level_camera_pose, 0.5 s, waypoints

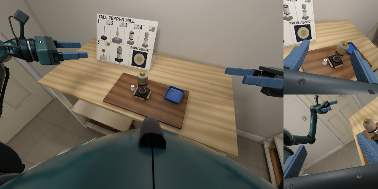R 267 228 245, -97 5 23, 23 48 85, 96. L -223 241 392, 79 31 52, 56 -6 -82, 77. Base. Head 4 52. Camera 562, 0 79 61, 100 0 0
R567557311403505523523548585096 L444560348579531552556494418077 B500500500 E500500

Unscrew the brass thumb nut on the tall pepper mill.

R545572325402519507520593530085 L457590349578555531537500407052
